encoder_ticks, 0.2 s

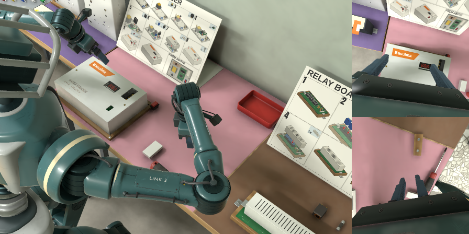R joints 80 59 -78 115 -98 96 114, 422 -259 126, 6 -6 -100, -85 -52 -2, 26. L joints 77 58 -68 126 -112 92 64, 448 219 183, 43 -1 -90, 0 -100 1, 110. Torso joints 320. Base. Camera -229 -790 1214, 48 44 -76, 67 -74 0
2957,2715,1159,3361,931,3140,3346,26,2929,2710,1275,3486,778,3094,2780,110,320,0,0,2048

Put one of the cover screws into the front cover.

2928,2788,1169,3322,950,3112,3344,26,2929,2711,1275,3486,778,3093,2780,110,320,0,0,2048
